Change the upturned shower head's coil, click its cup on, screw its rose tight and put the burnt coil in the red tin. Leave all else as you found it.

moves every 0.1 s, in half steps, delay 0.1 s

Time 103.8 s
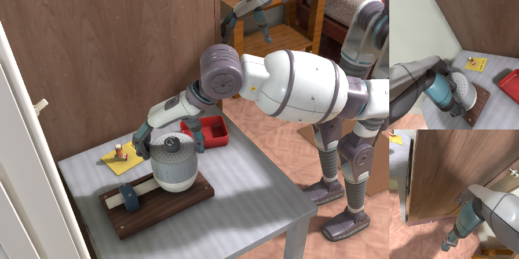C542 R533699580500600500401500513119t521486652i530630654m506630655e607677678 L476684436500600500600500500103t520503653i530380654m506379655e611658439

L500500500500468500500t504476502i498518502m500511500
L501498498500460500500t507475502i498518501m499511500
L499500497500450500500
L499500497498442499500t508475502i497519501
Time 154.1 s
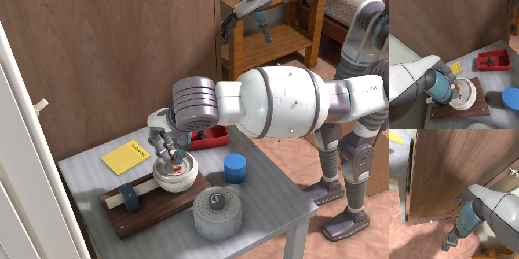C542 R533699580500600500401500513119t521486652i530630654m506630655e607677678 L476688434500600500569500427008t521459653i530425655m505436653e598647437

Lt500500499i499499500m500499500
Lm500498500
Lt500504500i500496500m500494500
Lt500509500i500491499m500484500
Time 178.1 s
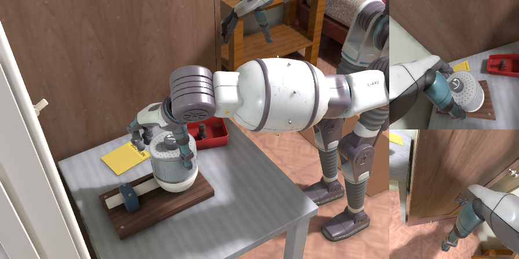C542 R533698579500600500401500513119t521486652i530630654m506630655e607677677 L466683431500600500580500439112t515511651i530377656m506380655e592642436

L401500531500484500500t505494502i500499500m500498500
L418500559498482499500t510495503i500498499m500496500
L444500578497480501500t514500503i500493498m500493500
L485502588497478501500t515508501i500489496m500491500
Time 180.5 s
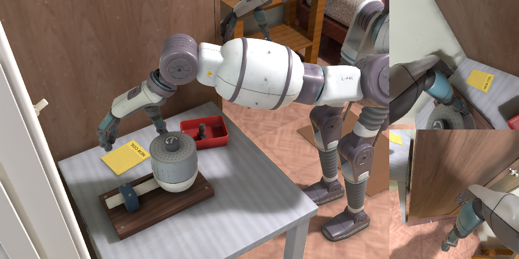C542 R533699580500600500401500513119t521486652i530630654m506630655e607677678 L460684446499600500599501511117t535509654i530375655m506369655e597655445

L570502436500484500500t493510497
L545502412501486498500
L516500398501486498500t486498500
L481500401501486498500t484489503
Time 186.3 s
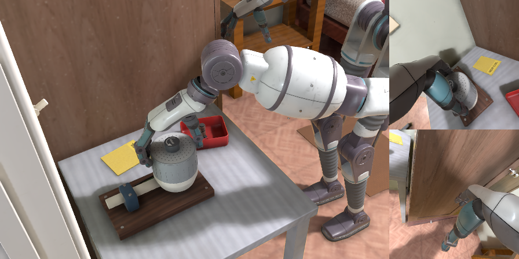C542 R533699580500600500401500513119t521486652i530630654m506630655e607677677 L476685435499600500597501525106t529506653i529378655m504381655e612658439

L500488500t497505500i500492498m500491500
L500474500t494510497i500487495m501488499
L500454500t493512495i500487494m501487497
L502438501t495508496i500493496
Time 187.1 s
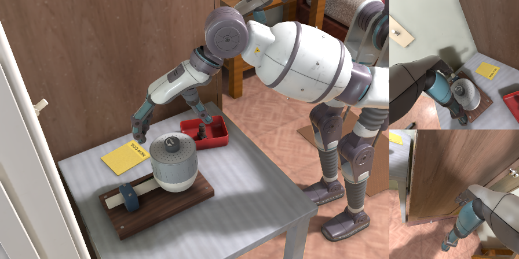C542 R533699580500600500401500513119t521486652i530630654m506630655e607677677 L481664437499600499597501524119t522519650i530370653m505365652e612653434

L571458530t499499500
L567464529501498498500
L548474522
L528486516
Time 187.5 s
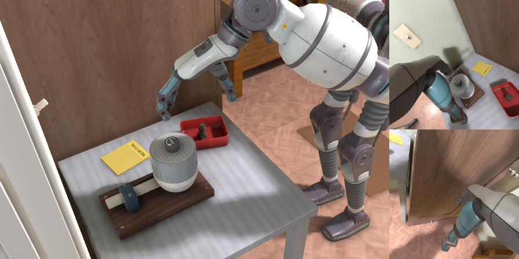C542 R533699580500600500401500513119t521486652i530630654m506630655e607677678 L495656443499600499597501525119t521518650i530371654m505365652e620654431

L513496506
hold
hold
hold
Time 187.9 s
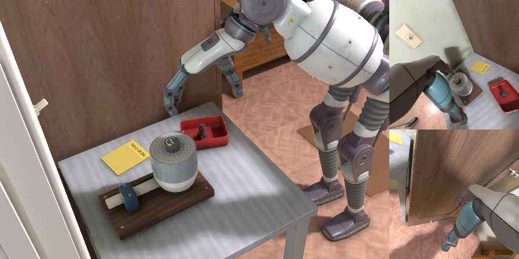C542 R533699580500600500401500513119t521486652i530630654m506630655e607677677 L496655444500600500597500525119t521518650i530371654m505365652e621654431

hold
hold
hold
hold
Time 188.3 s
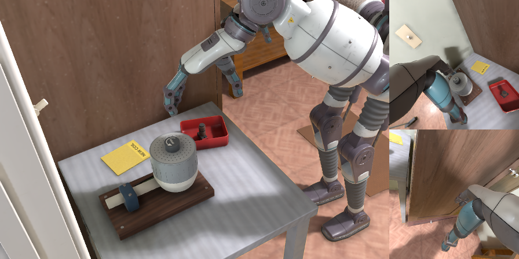C542 R533699580500600500401500513119t521486652i530630654m506630655e607677677 L496655444500600500597500525119t521518650i530371654m505365652e621654431

hold
hold
hold
hold
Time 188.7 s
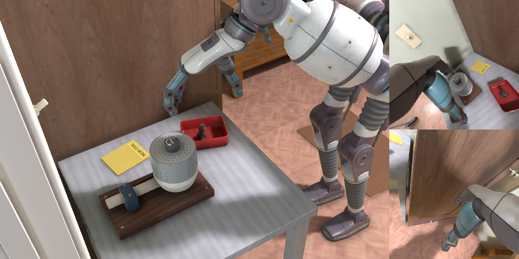C542 R533699580500600500401500513119t521486652i530630654m506630655e607677677 L496655444500600500597500525119t521518650i530371654m505365652e621654431

done
